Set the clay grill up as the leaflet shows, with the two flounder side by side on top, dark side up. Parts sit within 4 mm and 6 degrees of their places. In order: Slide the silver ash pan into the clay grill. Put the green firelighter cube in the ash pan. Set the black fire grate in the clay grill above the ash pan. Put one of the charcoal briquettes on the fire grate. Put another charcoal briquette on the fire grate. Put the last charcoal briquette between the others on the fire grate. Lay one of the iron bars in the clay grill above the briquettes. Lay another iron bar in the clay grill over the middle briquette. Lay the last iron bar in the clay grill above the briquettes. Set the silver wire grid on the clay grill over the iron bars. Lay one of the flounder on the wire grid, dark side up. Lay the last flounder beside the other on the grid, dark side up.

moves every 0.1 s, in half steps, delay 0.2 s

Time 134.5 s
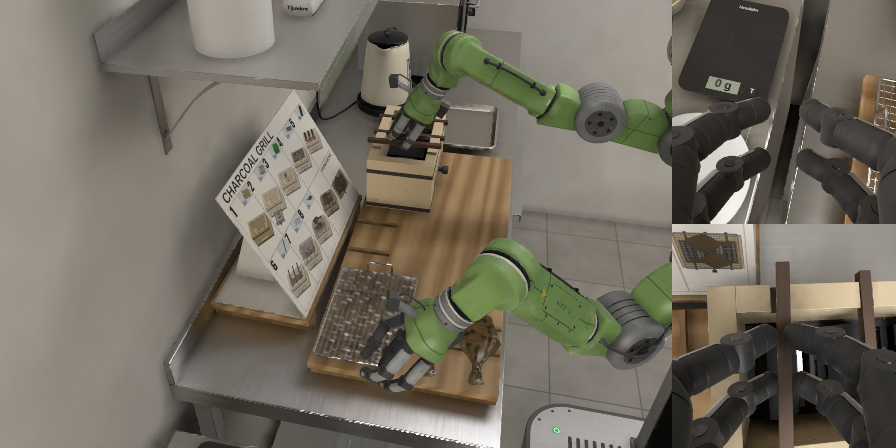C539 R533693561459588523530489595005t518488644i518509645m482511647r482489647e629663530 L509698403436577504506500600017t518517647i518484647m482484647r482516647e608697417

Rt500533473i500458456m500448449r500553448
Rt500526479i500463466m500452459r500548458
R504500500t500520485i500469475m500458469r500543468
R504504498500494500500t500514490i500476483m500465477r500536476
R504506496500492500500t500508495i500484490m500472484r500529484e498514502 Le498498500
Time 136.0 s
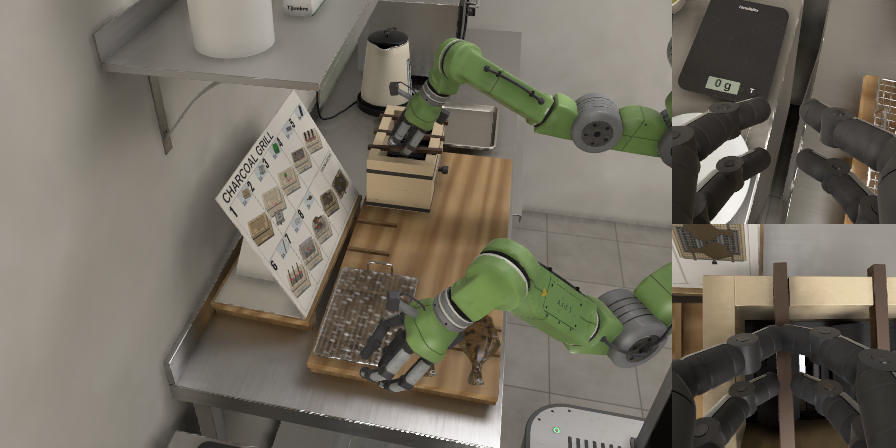C539 R533697561458588521526489596000t518495641i518503642m482510646r482491646e629670531 L509698403436577504506500600017t518517647i518484647m482484647r482516647e608696417

R504504500t500509493i500482487m500469481r500531480
Rt500491502i500506502m500492496r500507496
Rt500483505i500519506m500505500r500494500
Rt500484505i500519506m500506500r500494500
Rt500492503i500513504m500506500r500494500
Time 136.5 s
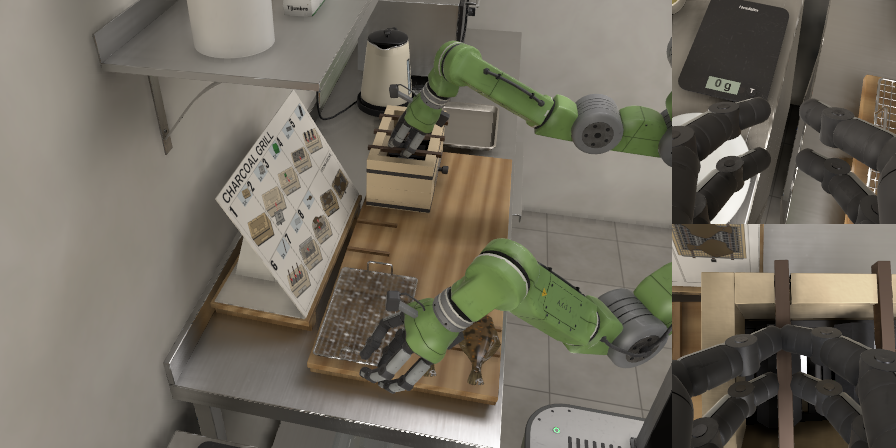C539 R533698561459588522527489596000t518493640i518504641m482510646r482490646e629670531 L509698403436577504506500600017t518517647i518484647m482484647r482516647e608696417

Rt500500501i500503501m500503501r500495501
Rt500503501i500499500m500501501r500496501
Ri500497500
R502502498t500502501m500499500
Rt500502500i500498499
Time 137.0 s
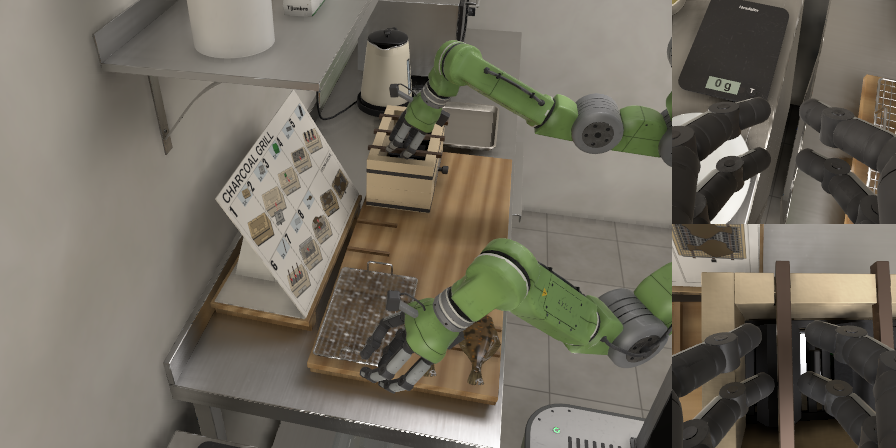C539 R533698561459588522526489596025t518480646i518521648m482517647r482485646e629670531 L509698403436577504506500600017t518517647i518484647m482484647r482516647e608696417

Rt500502500i500498500r500496501
Ri500498500
Rt500501500
Rt500501500r500495501
R502488498i500499499 L499504510496502502500
R500474498t500501500 L496510524492504501500
R497464484500498504500r500498501 L491518543490508503500
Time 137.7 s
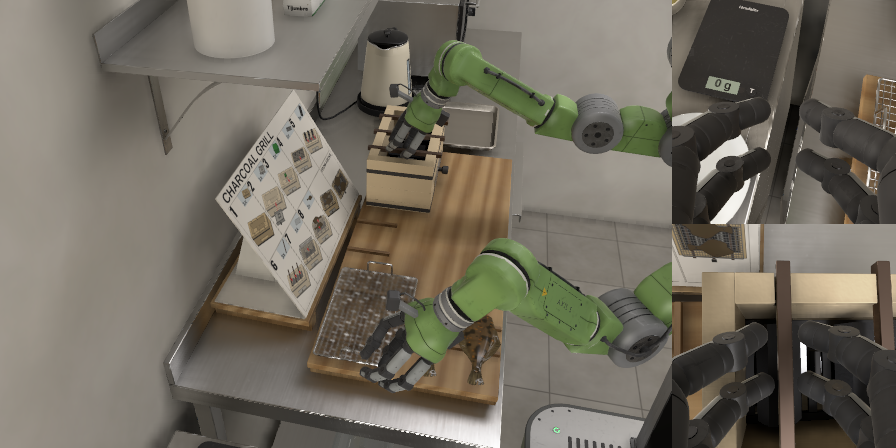C539 R533698560459588521526489596018t518483646i518517647m482516647r482485646e629670531 L509698403436577504506500600017t518517647i518484647m482484647r482516647e608696417

R493466461495494512500r500501500 L488524561488512505500
R487482435493490520500r500502499 L485532573490520503500
R482502415490488525500 L483534577494528502500
R479516404490488525500 L483532571500532498500
R477522400492488522500r500501500 L486528561506534494500
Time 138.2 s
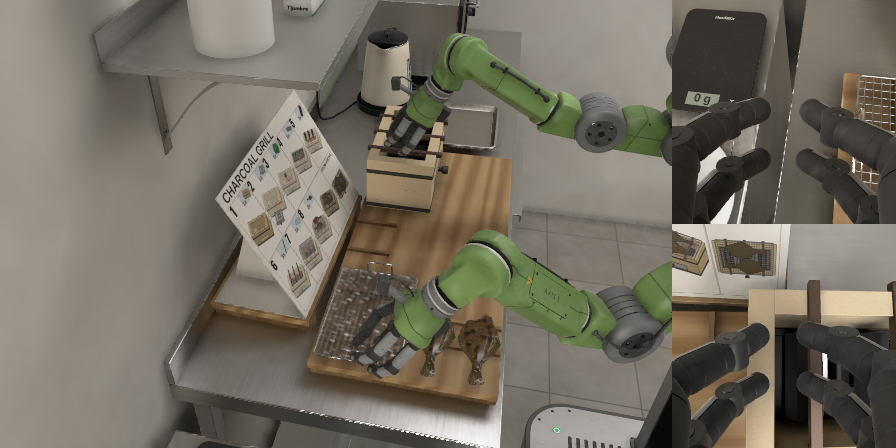C539 R530691552451585517523494597016t518484646i518516646m482516647r482482647e631669528 L505704416434575503516509598017t518517647i518484647m482484647r482516647e610699422

R477528400495488516500 L487520549509532493500
R477532402495490512500 L489516537511526491500
R477536404 L494512528509520493500
R476538406500496502500 L497506518506514494500
R478538406 L499502510502508498500
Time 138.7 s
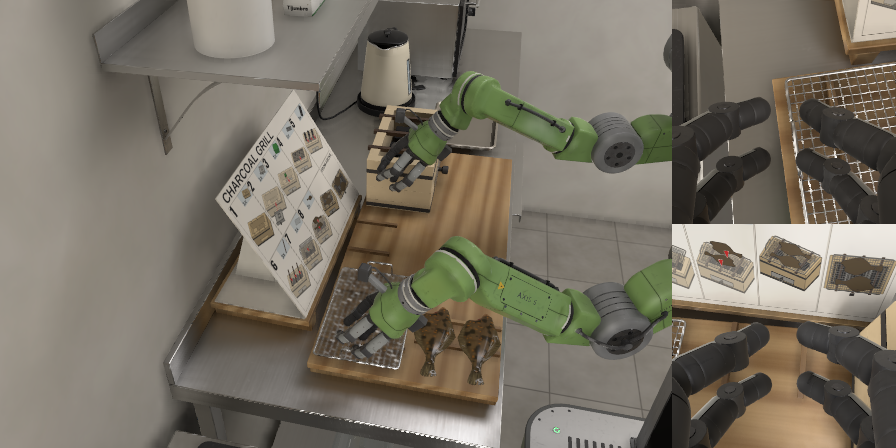C539 R524698525436576506513503599016t518484646i518516646m482516647r482484646e636677521 L501711432442578524543503590017t518517647i518484647m482484647r482516647e605698423

R478540408502498498500
R480538414502500496500
R481536425502502494500
R486528443502500494500
R493518461502500496500
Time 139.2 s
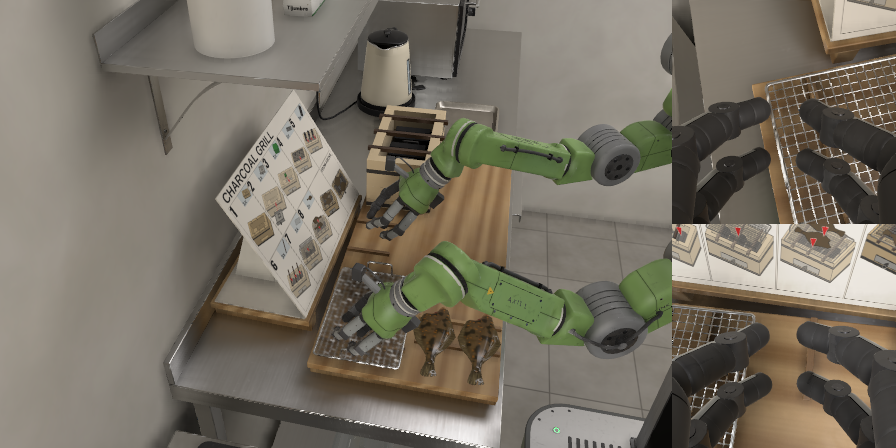C539 R517709500437577506512501599016t518484646i518516646m482516647r482484646e630678513 L500712435446579530549501587017t518517647i518484647m482484647r482516647e603697423

R499510480
hold
hold
hold
hold
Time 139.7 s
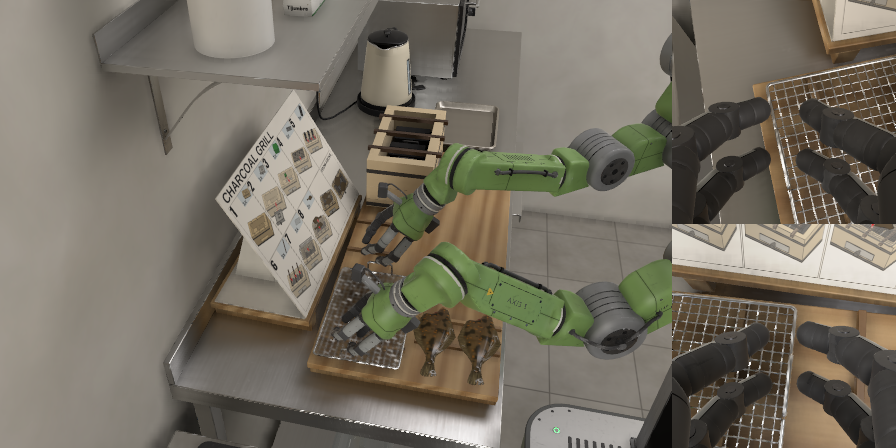C539 R514714490439579508513499599016t518484646i518516646m482516647r482484646e625677508 L500713434446579530549500587017t518517647i518484647m482484647r482516647e603697423

hold
hold
R502496502
hold
hold
hold
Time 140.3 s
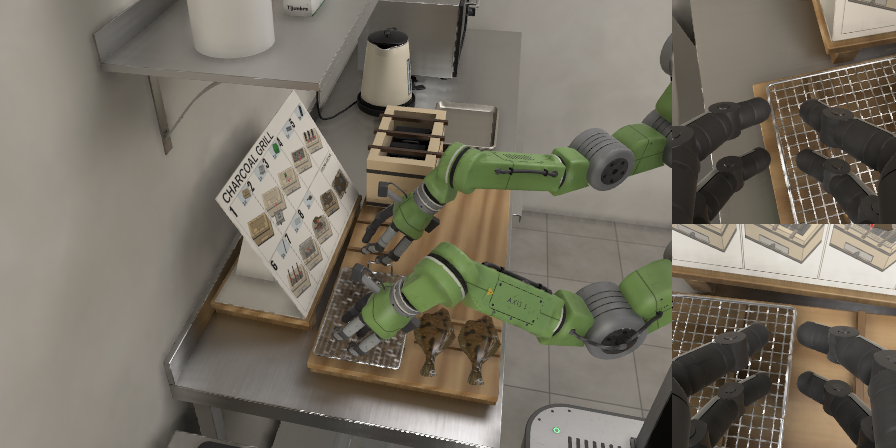C539 R514713490439579508512499599016t518484646i518516646m482516647r482484646e625677508 L500712434446579530549500587017t518517647i518484647m482484647r482516647e603697423

R504512502 L500512502
R504524504498500502500 L498526502502500498500
R504530504 L498532502
R504528502 L500532502500500500500
R504528502 L502528502
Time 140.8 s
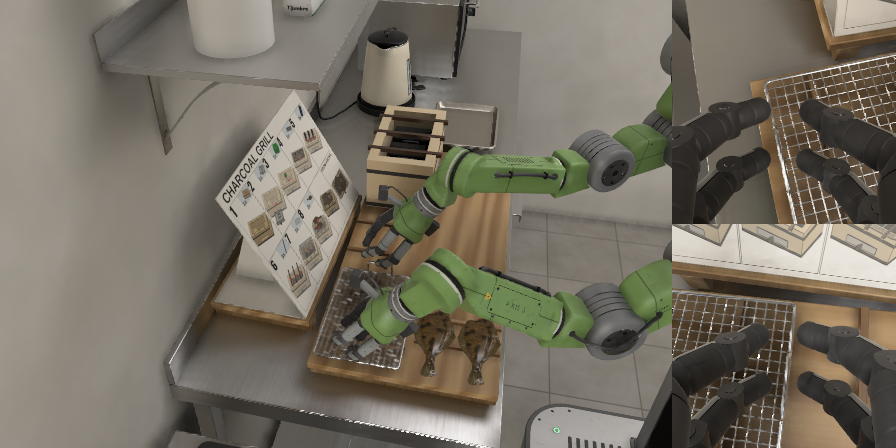C539 R514717491439579508513500599016t518484646i518516646m482516647r482484646e626678508 L500716435447579531549499587017t518517647i518484647m482484647r482516647e604698423

R504524500 L504524502
R504514500 L504514500
hold
R502498502
Rt500502500i500498500m500496499r500502500 Lt500497500i500503500m500503500r500497500
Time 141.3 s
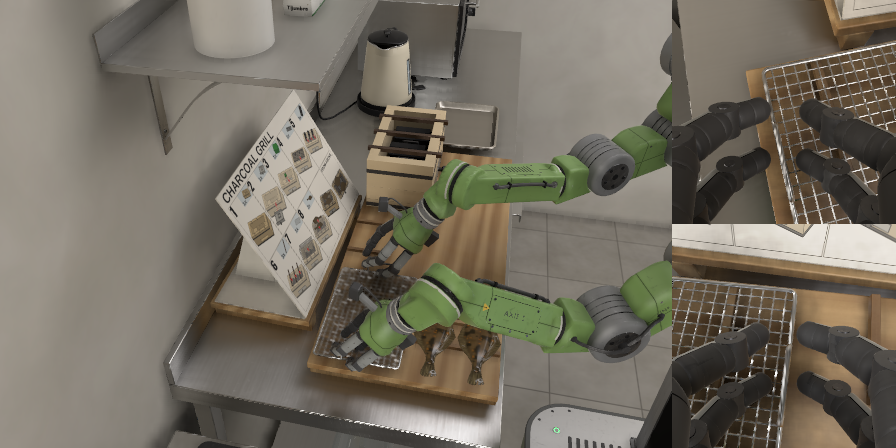C539 R515723491439579507513500599016t518484646i518516646m482516647r482484646e627680509 L500723435447579531549499587017t518517647i518484647m482484647r482516647e605700423

Rt500504500i500496500m500494499r500504500 Lt500495500i500505500m500505500r500495500
Rt500504500i500496500r500504500 Lt500495500i500505500m500505500r500495500
Rt500504500i500495500m500495500r500504500 Lt500495500i500505500m500505500r500495500
Rt500504500i500495500m500496500r500505500 Lt500495500i500505500m500505500r500495500
Rt500504500i500495500m500496500 Lt500495500i500505500m500505500r500495500
Rt500504500i500495500m500496500r500505500 Lt500495500i500506500m500506500r500494500
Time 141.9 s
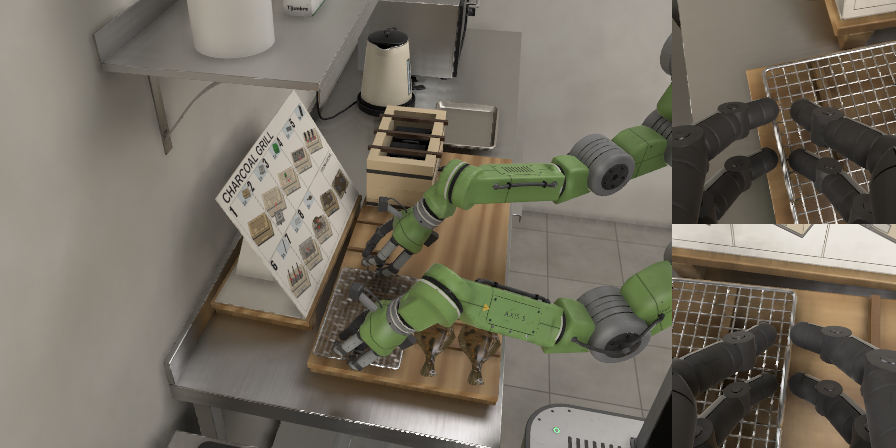C539 R514723491439579507512500599006t518489646i518511646m482510646r482488646e627680509 L500723435446579531549499587005t518510647i518489647m482489647r482511647e605700423

Rt500504500i500495500m500496500r500505500 Lt500495498i500508497m500508497r500492497
Rt500501500i500499500m500499500r500501500 Lt500480489i500529483m500529483r500471483
Rt500512494i500482491m500483491r500518491 Lt500474484i500537474m500537474r500463474
Rt500519490i500473484m500473484r500527484 Lt500481489i500528483m500528483r500472483
Rt500523487i500468479m500468479r500532479 Lt500489494i500518490m500518490r500482490
Rt500515492i500477487m500478487r500522487 Lt500496498i500508496m500507496r500493496
R502496500t500507496i500487493m500488494r500512494 L502496502t500500499i500503498m500503498r500497498
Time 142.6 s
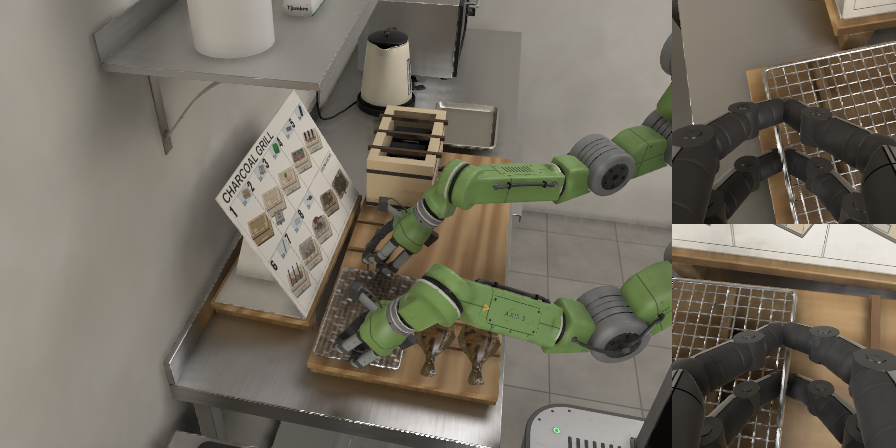C539 R514723491439579507512500599000t518495646i518505646m482504646r482494646e627680509 L500723435446579531549499587000t518505646i518495646m482495646r482505646e605700423

R502482500t500500499i500497499m500498499r500502499 L502482502i500503498m500503498r500497498
R504466502t500500499m500498499 L502464502i500503498m500503498r500497498
R505450508i500498498m500498498r500502498 L506448506m500502499
R507440517 L509438517m500501499r500499499
R510430531m500500499r500500499 L512430531m500500499r500500499
R515424543i500497499 L513426543
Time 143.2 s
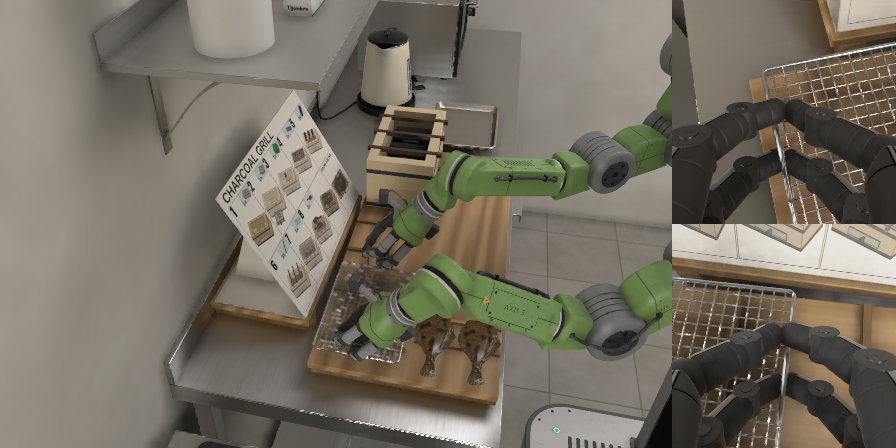C539 R514717491439579507512500599000t518492646i518506646m482504645r482494645e627678509 L500717435446579531549499587000t518507646i518494646m482495645r482505645e604698423

R518422553m500501500r500499500 L516422553m500499500r500501500
R518422559m500501500r500499500 L518420561m500499500r500501500
R519426566m500502500r500498500 L519424566r500502500
R521430572 L521430572m500499500
R525444578 L525442578
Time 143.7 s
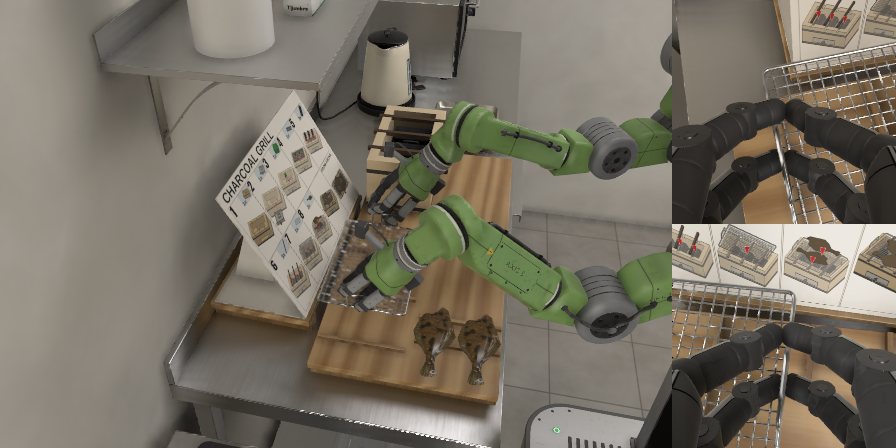C539 R518697503438578507512500599000t518493646i518506646m482505645r482493645e628673513 L503697447446579530549500587000t518507646i518494646m482494645r482506645e600691427

R526454586 L528454586
R528470592m500498499r500502499 L528470592m500501499r500499500
R528484594m500497499r500503499 L529484596m500502499r500498500
R529496596m500496499r500504499 L529494596m500503499r500497499
R529500596m500496500r500503500 L529500596
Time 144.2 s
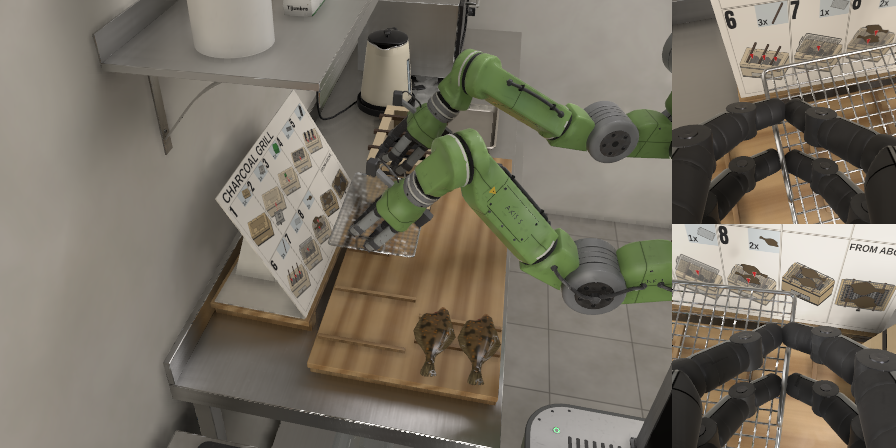C539 R523683524438578507512501599000t518493646i518506646m482507645r482492645e631669521 L508683468446579530549500587000t518507646i518494646m482492645r482508645e599685437

R529502596r500503500 L529500596
R528500594 L530500594m500503500r500497500
R530502594t500502499i500496499m500498499 L528500594
R530502594m500499499r500501499 L528502594
R529502596m500500499r500500499 L530502594m500502499r500499499
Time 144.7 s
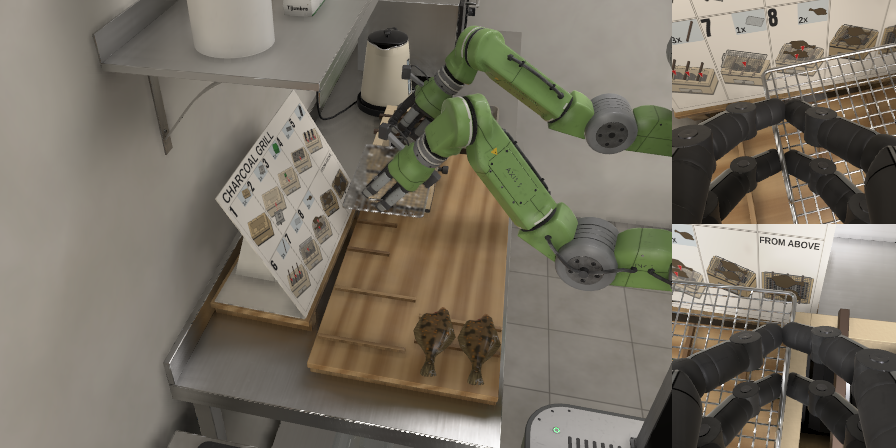C539 R531683551439579507512501599000t518493646i518506646m482505645r482494645e636669530 L516683495446579530549500587000t518507646i518494646m482493645r482506645e601683448

R528500594r500499499 L530500594m500501499
R528500594m500501500r500498500 L530500594m500500499r500500499
R528500594m500501500 L530500594r500501500
R530502594 L528502592m500499500
R530502592r500499500 L528500592m500499500r500501500
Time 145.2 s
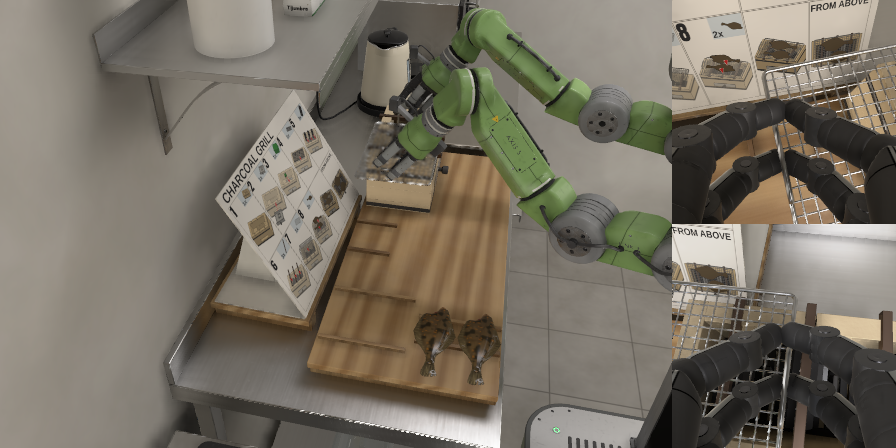C539 R538684577439579507512501599000t518493646i518506646m482505645r482494644e637668539 L523684521447579530549500587000t518507646i518494646m482495645r482505645e603679461

R528500586 L528500586m500499500r500501500
R525498576 L525500576
R518498557 L520500558
R513498539r500501499 L513498539
R507496517 L509496519
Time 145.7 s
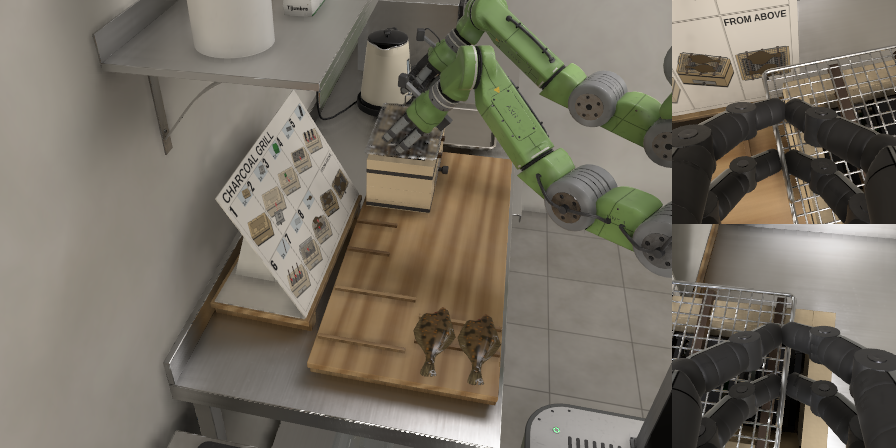C539 R545685602439579507512501599000t518493646i518506646m482507645r482492645e636666550 L529685546447579530549500587000t518507646i518494646m482493645r482507645e605673474

R504496500r500501500
Rm500498499r500501500 Lm500501499r500499499
Rr500502500 Lm500503499r500498499
R502498498e485540515 Le489528511
Lr500498500
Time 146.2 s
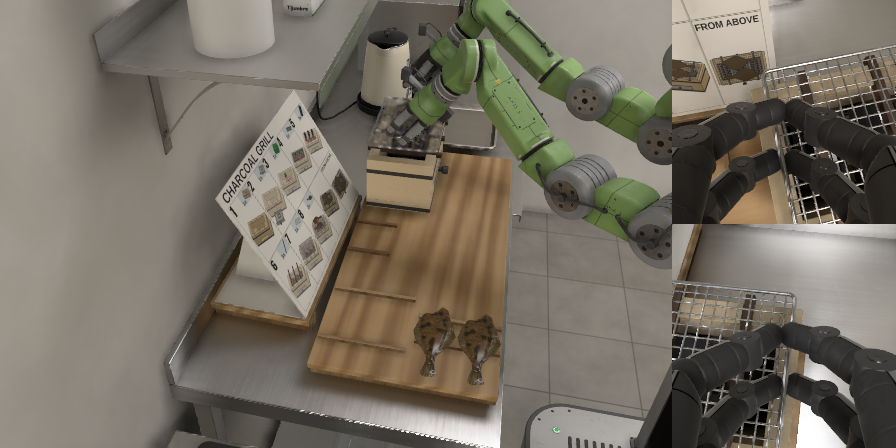C539 R546685608439579507512501599000t518493646i518506646m482507645r482492645e636665553 L531685552446579530549500587000t518507646i518494646m482492645r482507645e605671477

L500498498
L500498496
Rt500503499
R502496494m500498499 Lr500498499
Rr500502499 Le489528511
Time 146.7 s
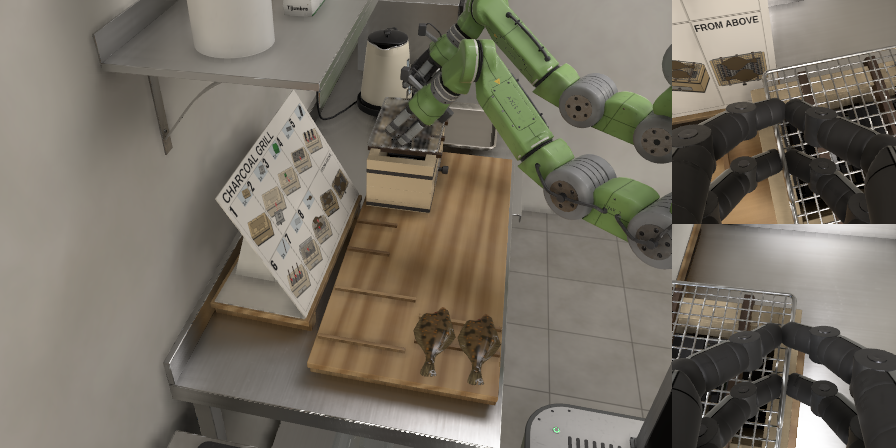C539 R546685608439579507513501599000t518493646i518506646m482507645r482493645e634670555 L531685552446579530549500587000t518507646i518494646m482494645r482507645e605671477

Rm500497500r500502500 Le487528511
hold
hold
L502498496
Rm500498499
